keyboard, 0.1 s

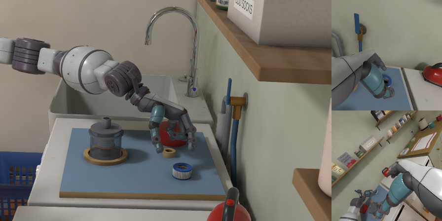R -512 335 1233, 75 32 58, 60 4 -80, 119, tips 21 -14 152, 30 130 154, 6 130 155. L 68 606 1405, 20 71 -68, -95 -1 -30, 46, tips 21 -12 153, 22 -103 155, 9 -54 93. Camera 1561, 2 34 94, 100 -7 0

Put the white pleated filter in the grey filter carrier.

L> d5 f9 s2
